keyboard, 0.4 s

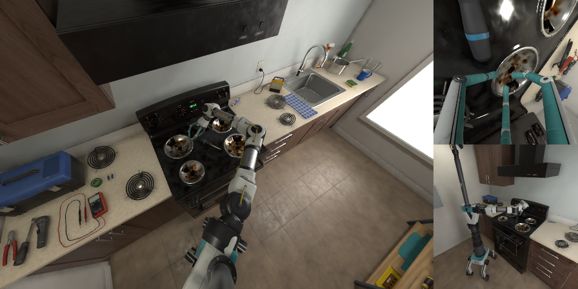R -198 913 671, -60 75 -28, -68 -66 -32, 34, tips 0 -26 199, 19 12 200, -19 11 200. Base. Head -60 56. Camera 962, 0 83 55, 100 0 0

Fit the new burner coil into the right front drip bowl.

> d11 r44 w5 x2
